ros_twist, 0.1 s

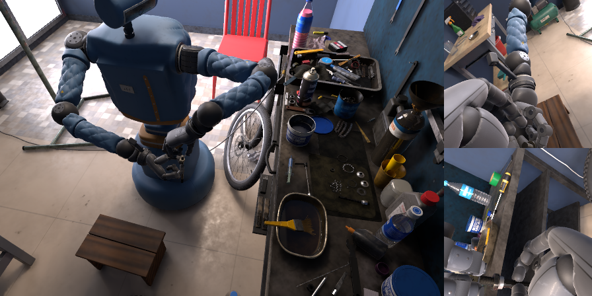R 504 311 85, -42 90 4, 81 40 -44, 0, tips 18 36 108, 24 52 109, 6 45 63, -14 43 56. L 503 307 153, -1 0 -100, -18 98 0, 28, tips 16 -25 123, 26 -69 125, 6 -69 124, -13 -40 66. Camera 1057 563 876, -63 -13 -76, -20 98 0

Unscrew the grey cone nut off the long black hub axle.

right_twist: {linear: {x: 0.000, y: -0.001, z: 0.000}, angular: {x: 0.00, y: 0.00, z: 0.00}}
right_gripper: {position: 0.000}
right_thumb: {thumb_x: 0.000, thumb_y: 0.000, thumb_z: 0.000}
right_index: {index_x: 0.000, index_y: 0.000, index_z: 0.000}
right_middle: {middle_x: 0.000, middle_y: 0.000, middle_z: 0.000}
right_ring: {ring_x: 0.000, ring_y: 0.000, ring_z: 0.000}
left_twist: {linear: {x: 0.002, y: -0.005, z: -0.010}, angular: {x: -0.01, y: 0.02, z: -2.07}}
left_gripper: {position: 0.027}
left_thumb: {thumb_x: 0.000, thumb_y: 0.000, thumb_z: 0.000}
left_index: {index_x: 0.000, index_y: 0.000, index_z: 0.000}
left_middle: {middle_x: 0.000, middle_y: 0.000, middle_z: 0.000}
left_ring: {ring_x: 0.000, ring_y: 0.000, ring_z: 0.000}
